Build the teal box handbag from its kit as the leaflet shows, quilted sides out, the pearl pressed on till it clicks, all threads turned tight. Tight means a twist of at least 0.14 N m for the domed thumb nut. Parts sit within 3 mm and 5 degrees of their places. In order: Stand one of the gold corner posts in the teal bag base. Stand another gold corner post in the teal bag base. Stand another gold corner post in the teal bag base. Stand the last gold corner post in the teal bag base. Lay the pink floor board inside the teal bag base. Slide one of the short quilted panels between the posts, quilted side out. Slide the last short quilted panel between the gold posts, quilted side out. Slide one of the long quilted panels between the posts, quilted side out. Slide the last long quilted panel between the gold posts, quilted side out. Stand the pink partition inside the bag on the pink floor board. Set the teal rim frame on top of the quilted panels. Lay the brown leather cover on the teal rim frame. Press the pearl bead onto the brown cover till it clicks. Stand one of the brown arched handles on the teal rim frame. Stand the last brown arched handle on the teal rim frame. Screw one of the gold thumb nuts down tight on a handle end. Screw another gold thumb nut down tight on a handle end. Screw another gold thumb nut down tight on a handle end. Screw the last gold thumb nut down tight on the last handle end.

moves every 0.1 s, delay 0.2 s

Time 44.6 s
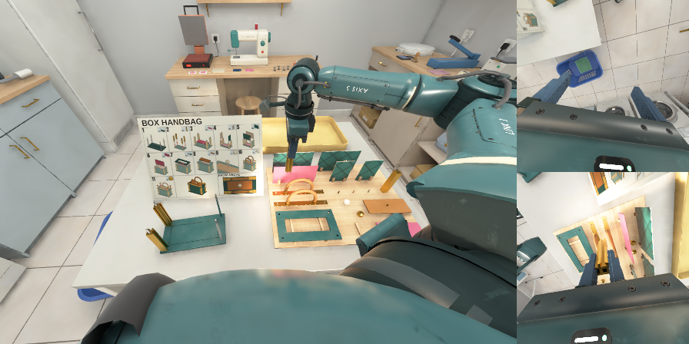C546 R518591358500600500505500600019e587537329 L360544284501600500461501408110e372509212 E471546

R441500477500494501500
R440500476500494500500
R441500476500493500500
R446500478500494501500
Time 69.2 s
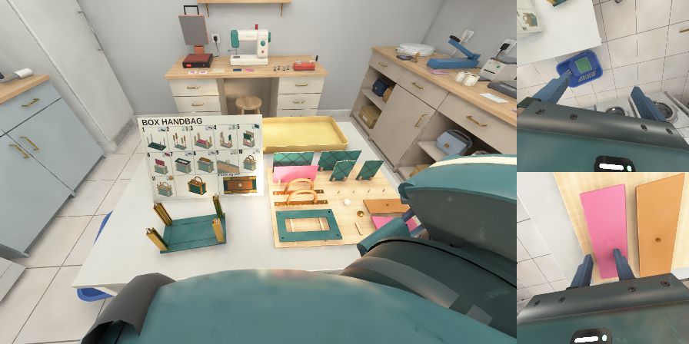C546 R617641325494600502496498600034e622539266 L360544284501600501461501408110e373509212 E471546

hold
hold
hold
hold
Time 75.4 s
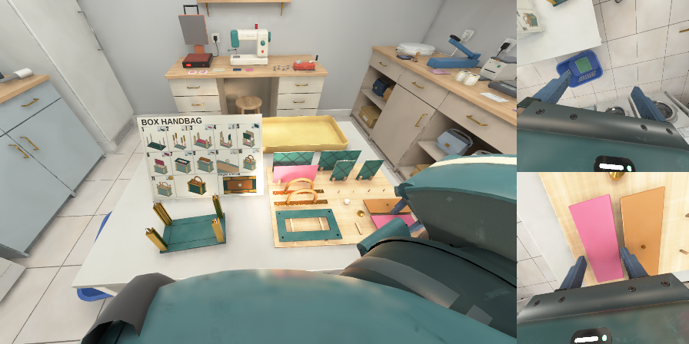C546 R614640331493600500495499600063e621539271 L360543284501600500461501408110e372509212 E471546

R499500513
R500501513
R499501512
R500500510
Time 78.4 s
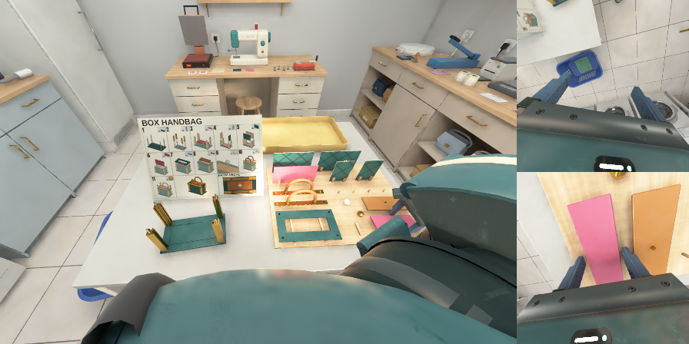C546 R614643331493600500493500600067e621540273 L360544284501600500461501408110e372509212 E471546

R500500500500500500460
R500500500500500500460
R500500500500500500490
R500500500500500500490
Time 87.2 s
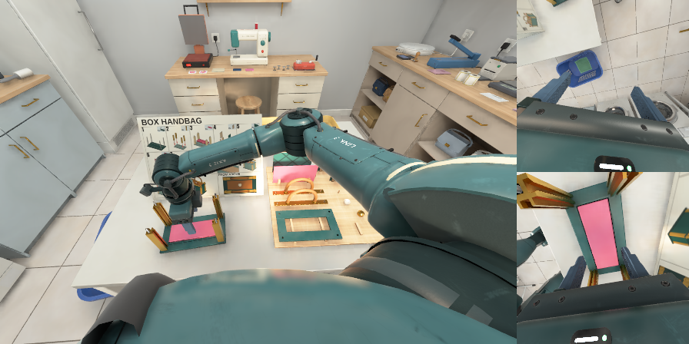C546 R447625324499600499484500599065e520555336 L360543284501600500461501408110e373508212 E471546

R509466504499501499463
R520478509
R532489514
R545496520500501500500
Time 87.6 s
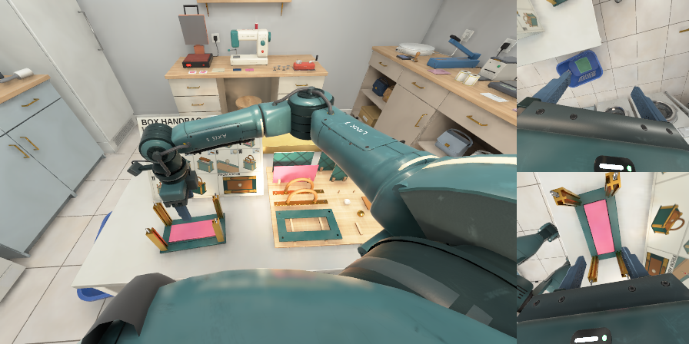C546 R449608324499600499484501599063e523546339 L360543284501600500461501408110e373508212 E471546

R553499523
R557500525500501500500
R557501525500502499500
R557501525
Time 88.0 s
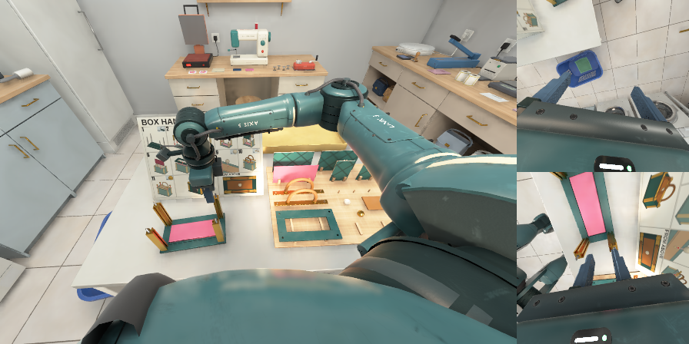C546 R466605332499600499485501599028e541544342 L360543284501600501461501408110e373508212 E471546

R557501524500501499500
R558500525500501500500
R558500525500502499500e551493481
R557500525
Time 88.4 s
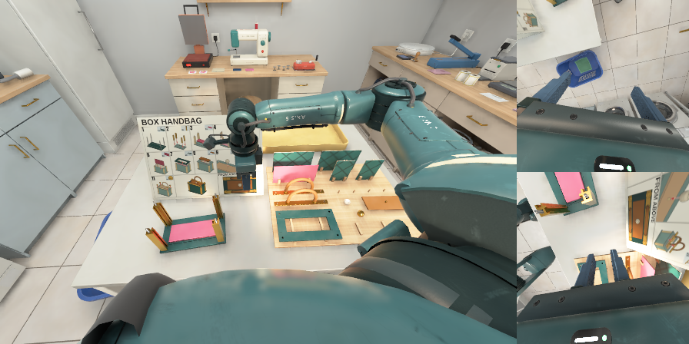C546 R490605343499600500487500599028e566544339 L360543284501600501461501408110e373508212 E471546

R557500525500501499500
R557500525500502500500
R557500525
R557500526500501499500
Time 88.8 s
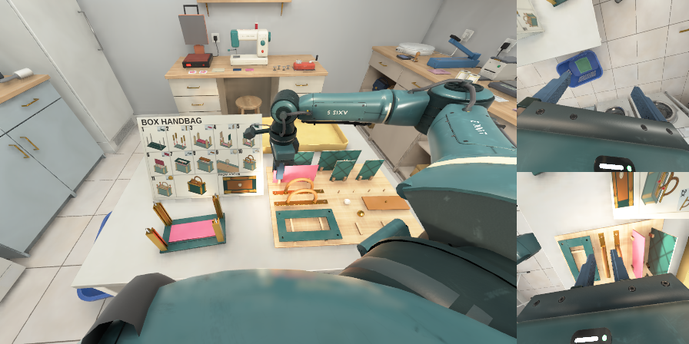C546 R515605354500600500489500599028e586541330 L360543284501600500461501408110e373508212 E471546

R558500526500502499500
R558500525
R558500525
R557500525500501499500
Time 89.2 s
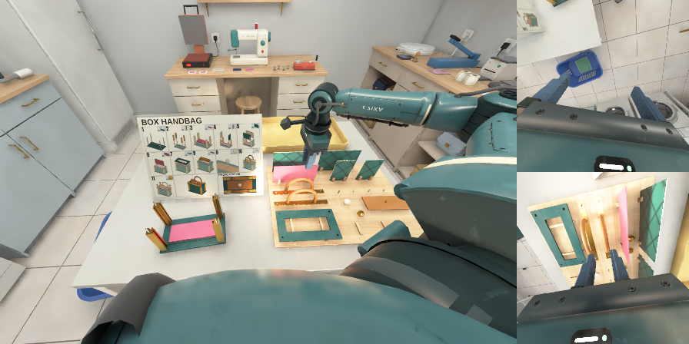C546 R539605364500600499492501600028e599541320 L360543284501600501461501408110e373508212 E471546

R555500524500502499500
R551501522
R545503520
R531511514501501499500
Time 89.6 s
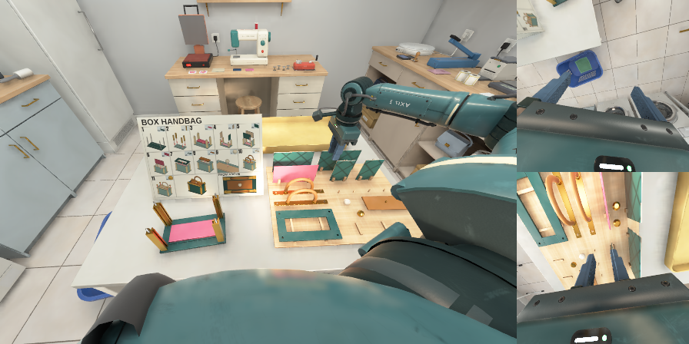C546 R563605375500600499494501600028e604540313 L360543284501600501461501408110e373508212 E471546

R519519508
R508519504
R502514502500500500500
R500508500
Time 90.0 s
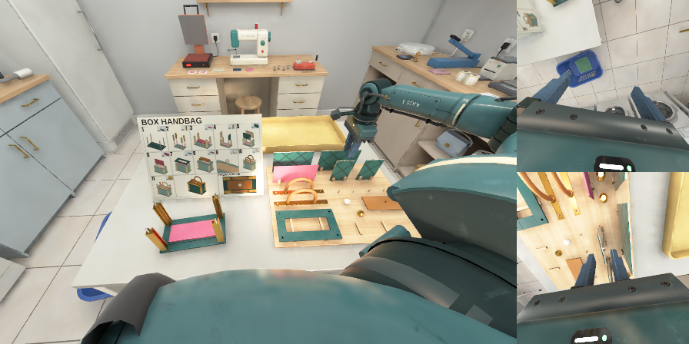C546 R578609381500600500495500600028e605541313 L360543284501600501461501408110e373508212 E471546

hold
hold
hold
hold
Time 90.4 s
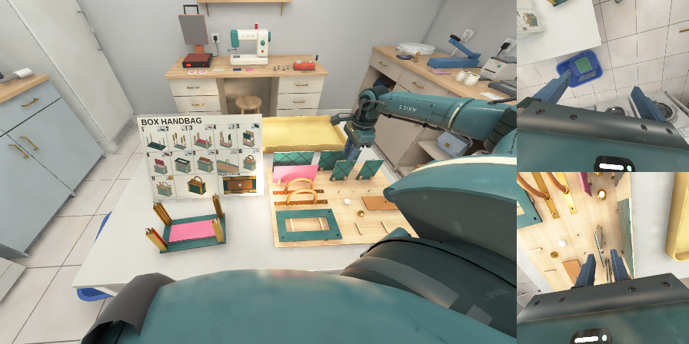C546 R578613382500600500495500600028e604541313 L360543284501600500461501408110e373508212 E471546

R500502500
R499505499
R499512498500500501500
R499518498501500501500
R500522498
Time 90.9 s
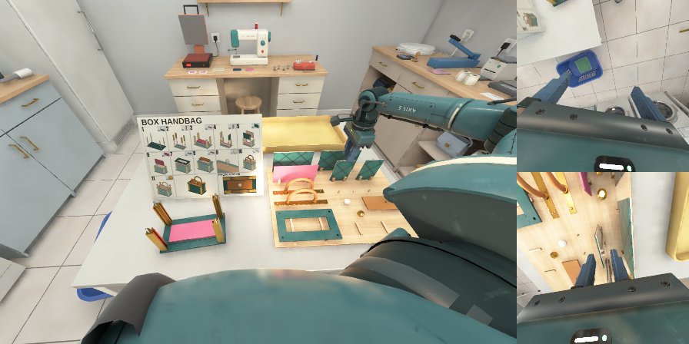C546 R578614381500600500495500600028e604541313 L360543284501600500461501408110e373508212 E471546

R500521499
R500515500
R500508500e499497503
R500503500e498497503
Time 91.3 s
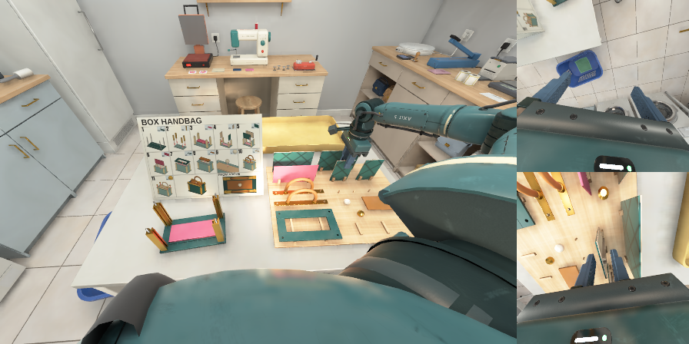C546 R578621381499600501495499600028e604543314 L360543284501600500461501408110e373508212 E471546

hold
hold
R500500500500500500472
hold
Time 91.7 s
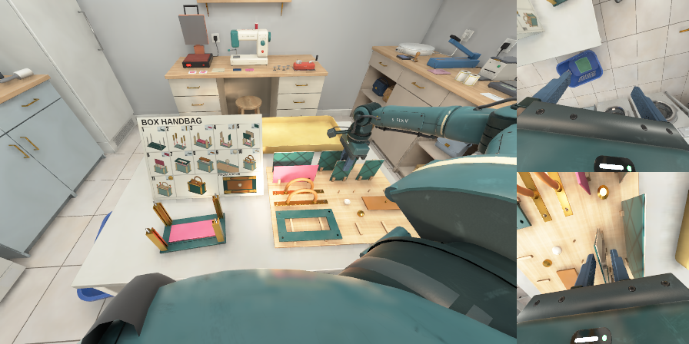C546 R578625381499600501495499600028e603542315 L360543284501600501461501408110e373508212 E471546

hold
hold
hold
hold
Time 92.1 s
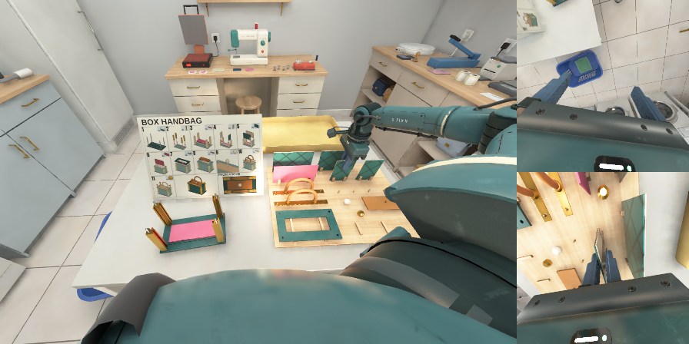C546 R578625381499600501495499600009e603542315 L360543284501600500461501408110e373508212 E471546

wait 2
R500497500
R500492500
R500482500
R500471500
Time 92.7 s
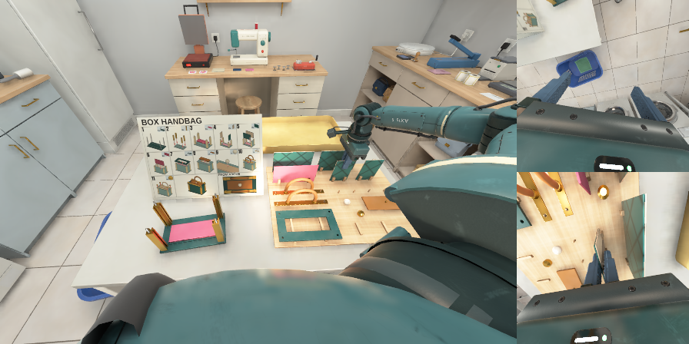C546 R578624381499600500495500600007e603542315 L360543284501600500461501408110e373508212 E471546

R497462499500501500500
R491457497500502500500
R480455493500505500500
R468455488499509500500
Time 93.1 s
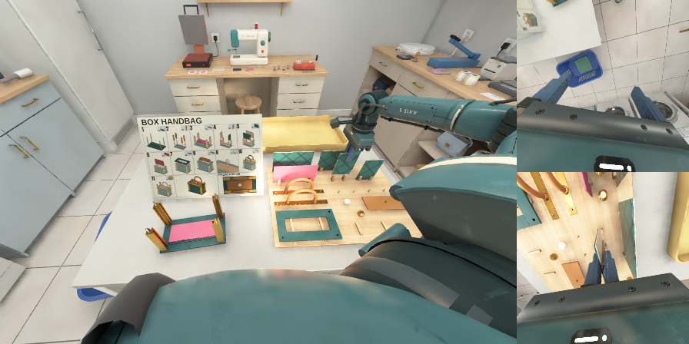C546 R578613381499600501495499600007e605540312 L360543284501600500461501408110e373508212 E471546

R456457483499512500500
R447462480500514500500
R443473479500515500500
R442483478499515501500
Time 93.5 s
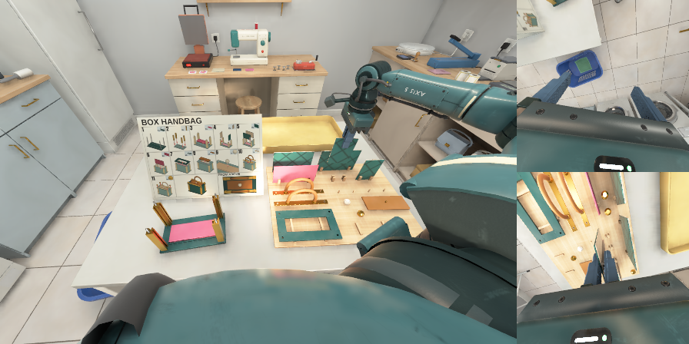C546 R565594376500600501507499600007e606538312 L360543284501600500461501408110e373508212 E471546

R442492477499516501500
R442498478500516501500e478496522 Le500500500
R442501478500516500500
R442500478500516500500
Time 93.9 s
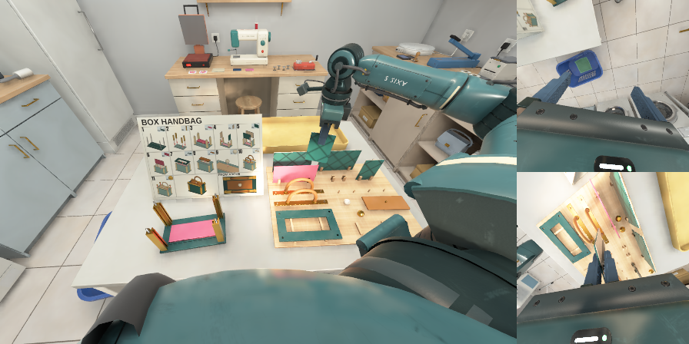C546 R541585366499600501529499596007e600538319 L360543284501600500461501408110e373508212 E471546

R442500477499516501500
R443500477500516501500
R443500478500516501500e457495523
R442500478500515500500
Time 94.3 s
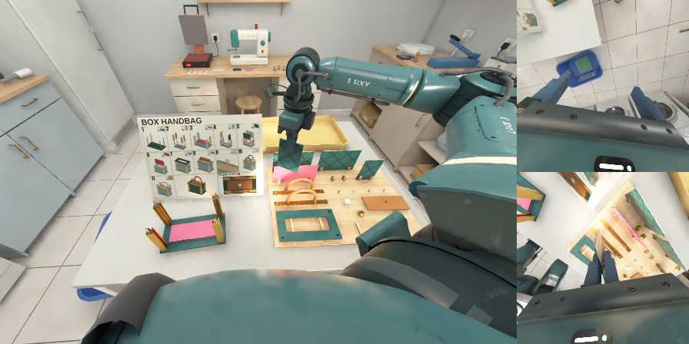C546 R517586357500600501550500586007e587537329 L360543284501600500461501408110e373508212 E471546

R442500478500516500500
R443500478500516500500
R443500478500516501500
R443500478500516501500
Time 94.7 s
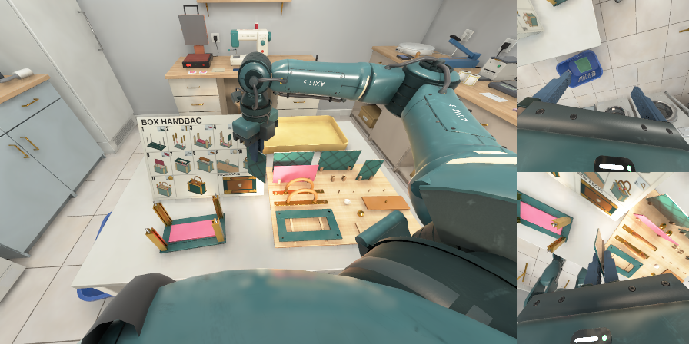C546 R492586347500600500569500573007e567535339 L360543284501600500461501408110e373508212 E471546

R442500478500516501500
R442500478500515501500
R443500478500515500500
R443500478500516500500e441495488
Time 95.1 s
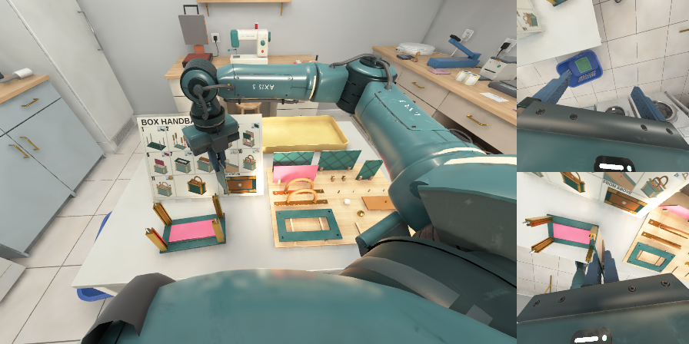C546 R468586338500600500584500555007e543535342 L360543284501600500461501408110e373508212 E471546

R443499478501516501500
R444499479501515501500
R449500481500513501500
R456503483500511501500
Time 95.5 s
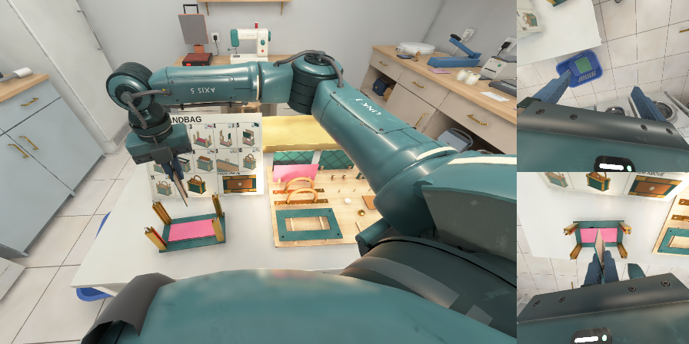C545 R450582328500600500594500534007e525530337 L367540284501600500460501408110e379506213 E471546

R469511488500508501500
R482519494500505501500
R493520498500503500500
R498514500
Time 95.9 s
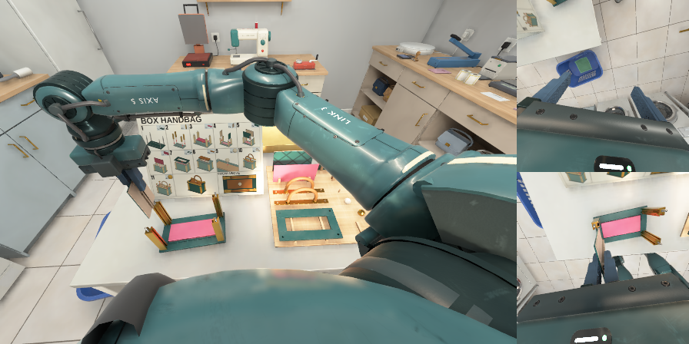C545 R432584321500600500598500518007e507531328 L367540284501600500460501408110e379506213 E471546

R500507500
hold
hold
hold
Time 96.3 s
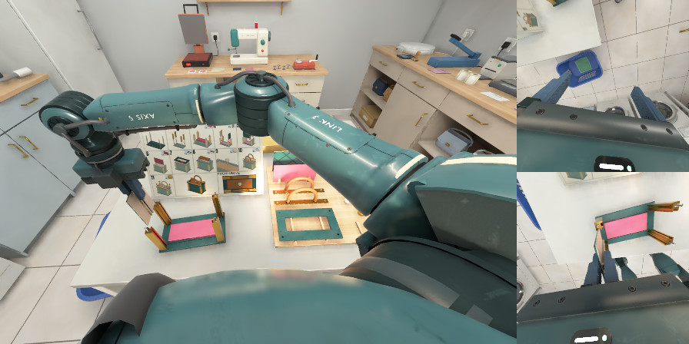C545 R430590320500600500599500515007e505534327 L367540284501600500460501408110e379506213 E471546

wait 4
R500501500
R500502499
R500504498500499501500
R500505498
R500505500
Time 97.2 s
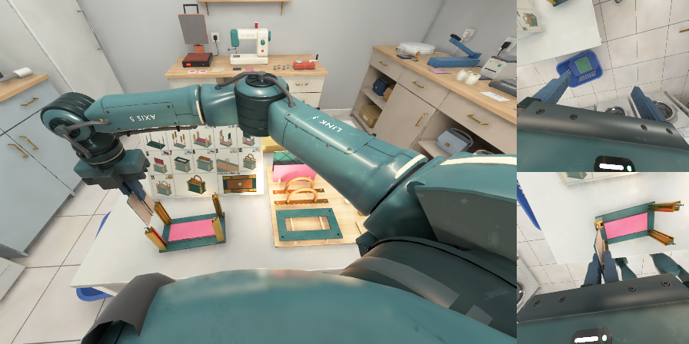C545 R430591320500600500599500516007e505535327 L367540284501600500460501408110e379506213 E471546

R500505500
R500505500
R500505500
R500505500
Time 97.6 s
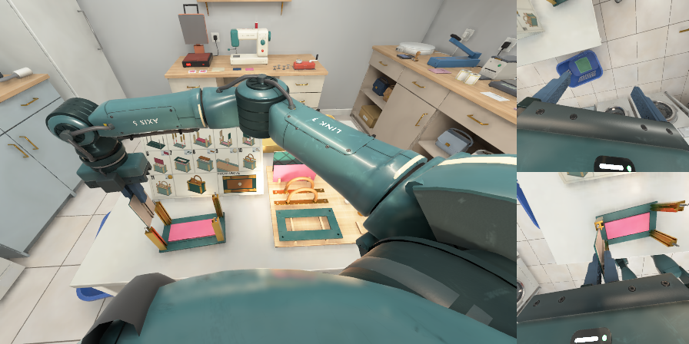C545 R430593320499600500599501516007e505536327 L367540284501600500460501408110e379506213 E471546

R500504500
hold
hold
R500500500
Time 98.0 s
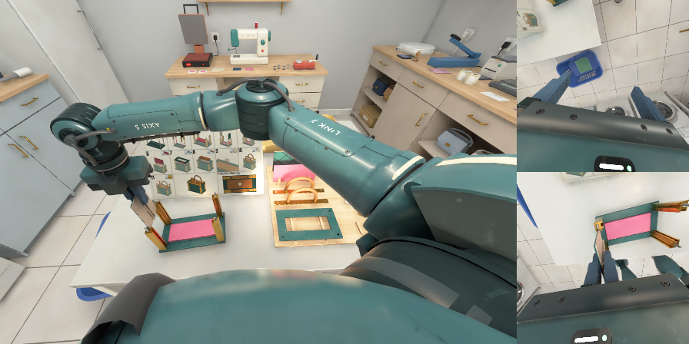C545 R430595320499600500599501516007e505537327 L367540284501600500460501408110e379506213 E471546

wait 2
R500503500
R500507500
R500514500
R500521500
R500526499
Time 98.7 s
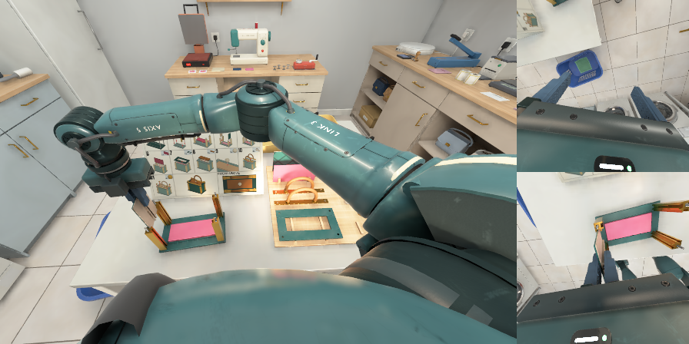C545 R430597320499600500599501516007e505538327 L367540284501600500460501408110e379506213 E471546

R500527499
R500527500
R500527500
R500526500
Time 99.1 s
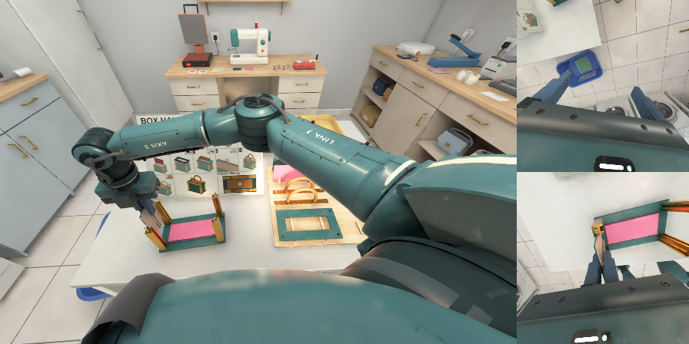C545 R430608320499600500599501516007e504543326 L367540284501600500460501408110e379506213 E471546

R500523500
R500517500
R500509500
R500504500
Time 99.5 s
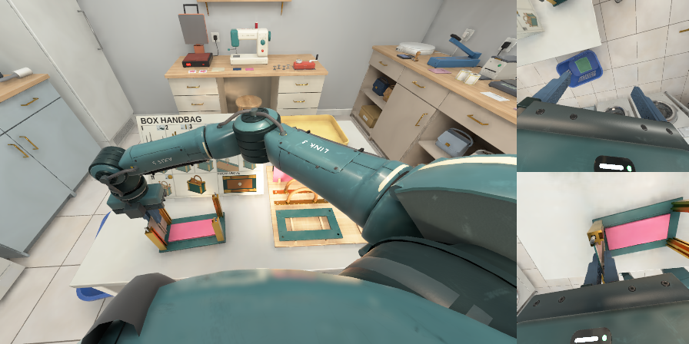C545 R430618320499600499599501516007e504548325 L367540284501600500460501408110e379506213 E471546

hold
hold
R500500500500500500513
hold
hold
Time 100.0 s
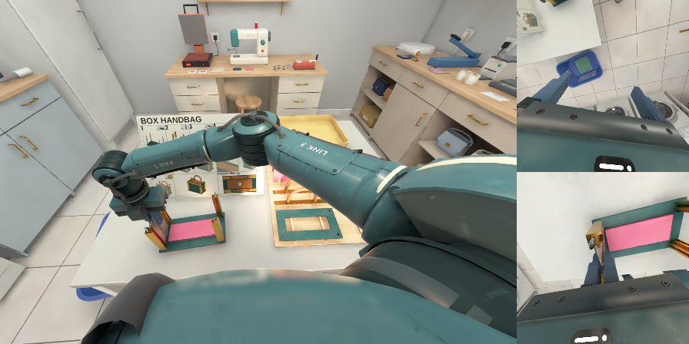C545 R430620320499600500599501516007e504550325 L367540284501600500460501408110e379506213 E471546

R500500500
hold
hold
R500496500
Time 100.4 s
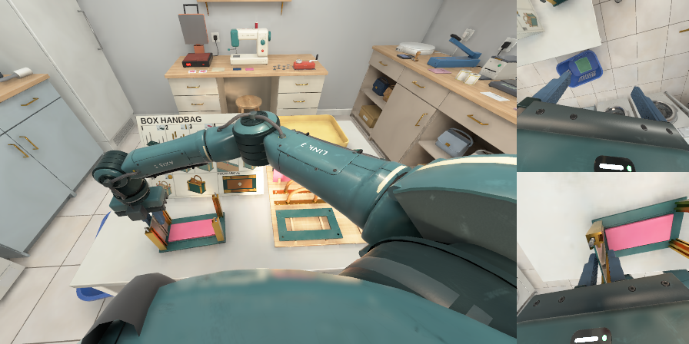C545 R430620320499600500599501516020e504550325 L367540284501600500460501408110e379506213 E471546

R500490500
R500478500
R501468500
R504464502500499500500
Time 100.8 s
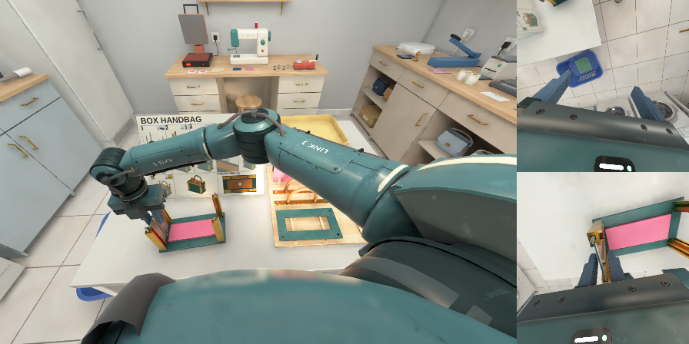C545 R430617320499600500599501516020e504549325 L367540284501600500460501408110e379506213 E471546

R510467503500498500508
R522478507500495500500
R534490512500492499500
R546497516499490499500
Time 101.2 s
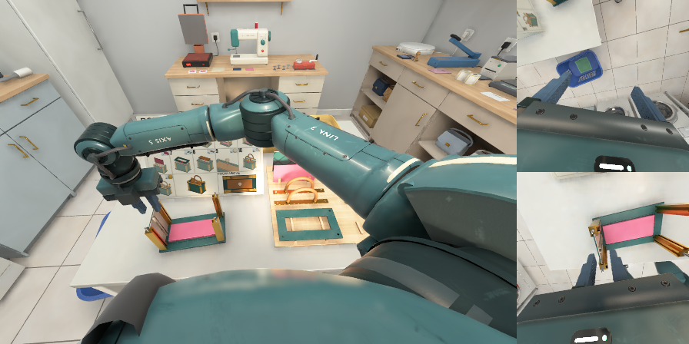C545 R433603321499600500598501519028e507541328 L367540284501600501460501408110e379506213 E471546

R554499519499488500500
R558500520500487500500
R558501520500486499500
R558501519499486499500
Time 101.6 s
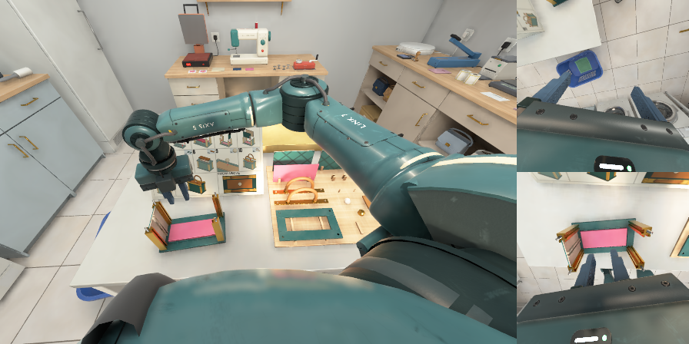C545 R453601328499600500594501534028e525539337 L367540284501600500460501408110e379506213 E471546

R559501520499487499500
R560501520500487499500
R559500520500486499500
R558500520500486500500
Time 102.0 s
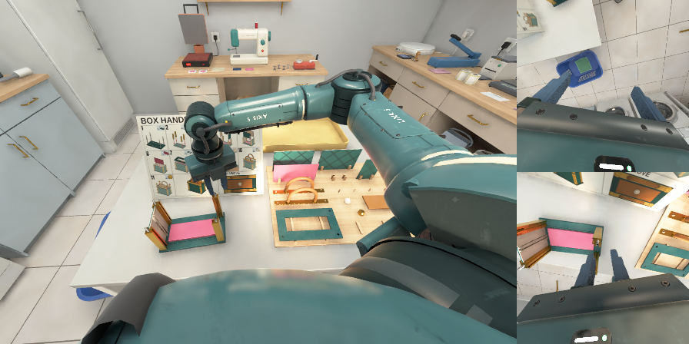C545 R478601336499600500586501551028e550538342 L367540284501600500460501408110e379506213 E471546

R558500520500487500500
R558501519499487499500e553496483
R558500519499487499500e551495479
R558500520500487499500e548497476
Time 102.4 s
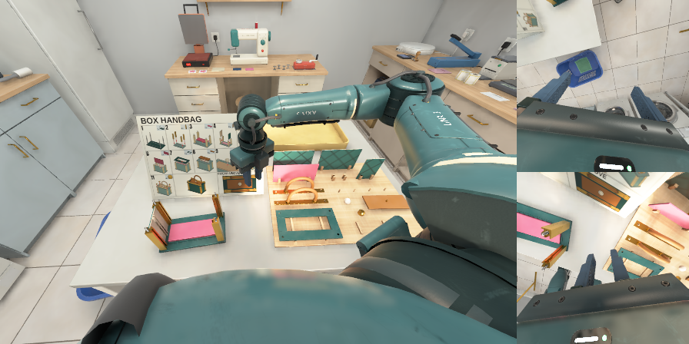C545 R502601344499600500574501567028e575538338 L367540284501600500460501408110e379506213 E471546

R559500520500487499500e544500473
R558500520500486499500e540500472
R558500520500486500500e536499471
R558500520500487500500
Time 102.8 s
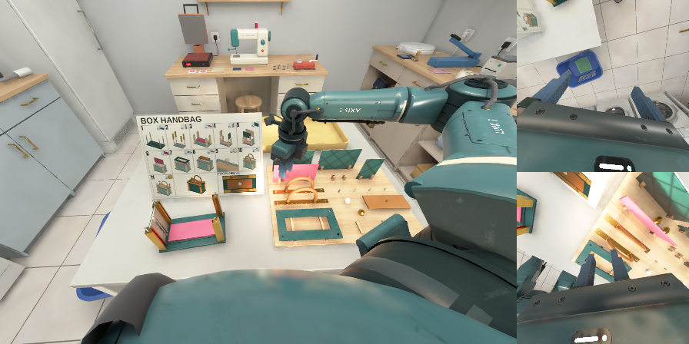C545 R527601353499600499559501580028e595537328 L367539284501600500460501408110e379506213 E471546

R558500520500487499500
R558500520500486499500
R559500520500486500500
R559500520500487500500
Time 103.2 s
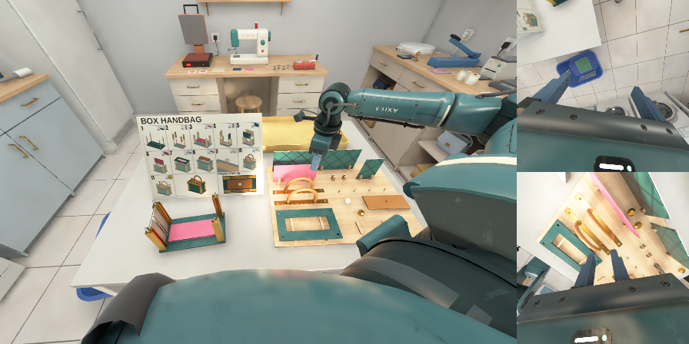C545 R552602361500600499543501590028e609537316 L367540284501600501460501408110e379506213 E471546

R558500520500487499500
R558501520500486499500
R558500520501486500500
R558500520501486500500
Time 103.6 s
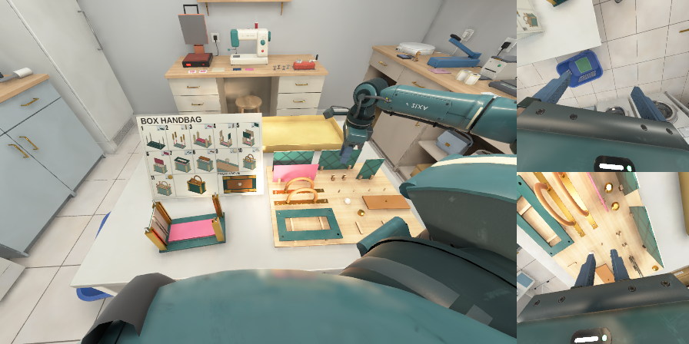C545 R577602370500600499524501597028e615537307 L367540284501600501460501408110e379506213 E471546

R557500520500487499500
R551501518500488499500
R543503515500490499500
R531511511501492499500
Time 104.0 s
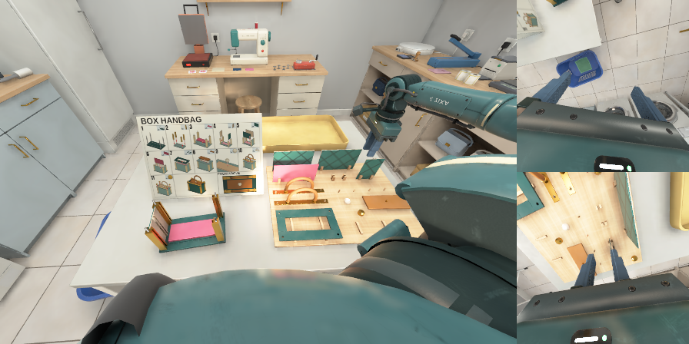C545 R601602378500600499505501600028e617537305 L367540284501600501460501408110e379506213 E471546

R518519507501495499500
R508519503
R502514501
R500507500500500500500
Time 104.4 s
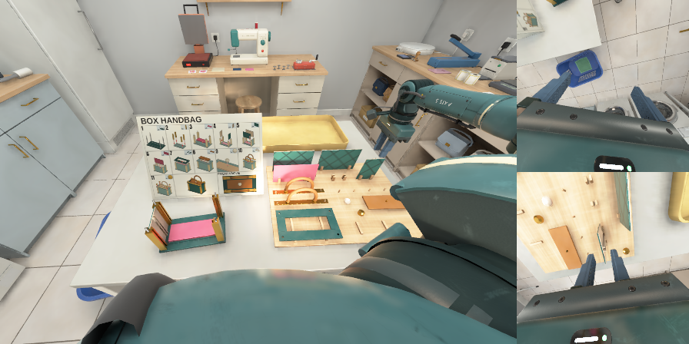C545 R613607382500600500496500600028e615537308 L367540284501600501460501408110e379506213 E471546

hold
hold
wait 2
R499503501
R499506501500500501500
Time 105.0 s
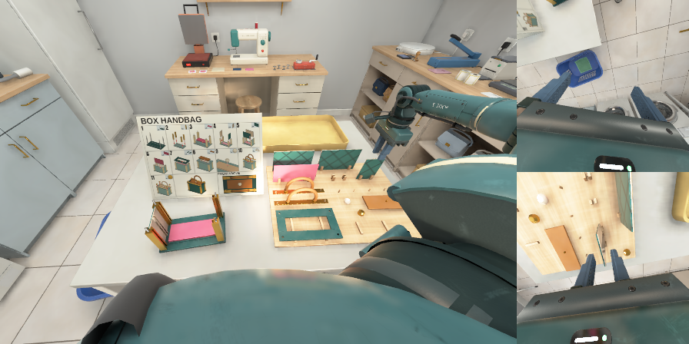C545 R613610382500600500496500600028e614538309 L367540284501600500460501408110e379506213 E471546

R499513500501500501500
R499518499501500501500
R499521499
R500520500
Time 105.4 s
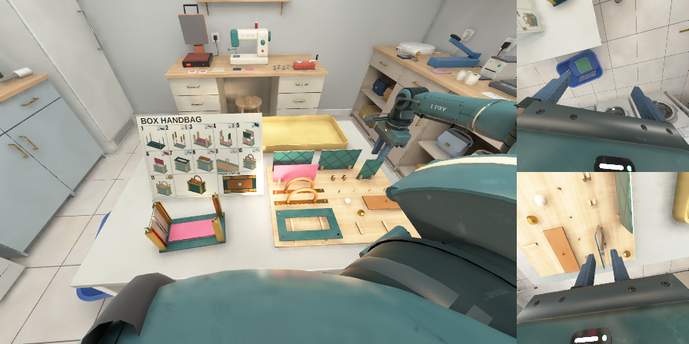C545 R613613382500600500496500600028e614538309 L367540284501600500460501408110e379506213 E471546

R500515500
R500508500
R500503500
hold
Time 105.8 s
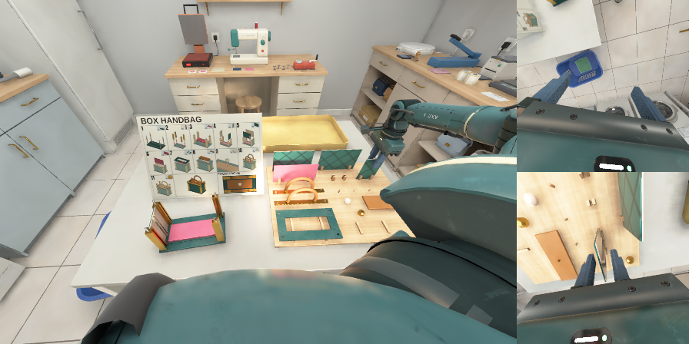C545 R612621382499600500496499600028e613540311 L367540284501600500460501408110e379506213 E471546

hold
R500500500500500500472
hold
hold
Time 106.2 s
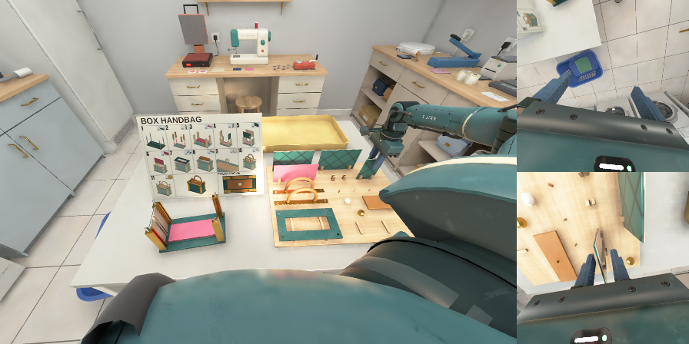C545 R612621382499600501496499600028e612540311 L367540284501600500460501408110e379506213 E471546

hold
hold
hold
hold
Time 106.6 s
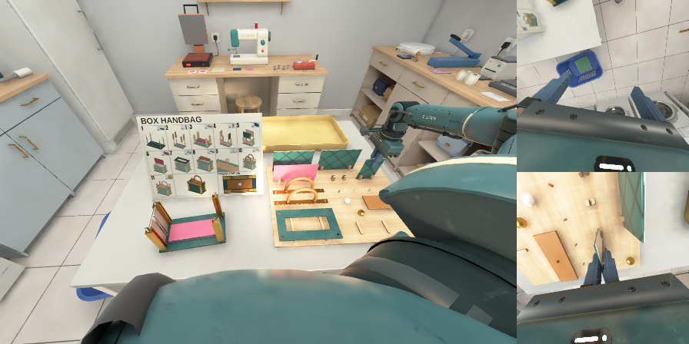C545 R612621382499600501496499600007e612540311 L367540284501600500460501408110e379506213 E471546

hold
R500497500
R500493500
R500483500
R499472500
R497462499500499500500
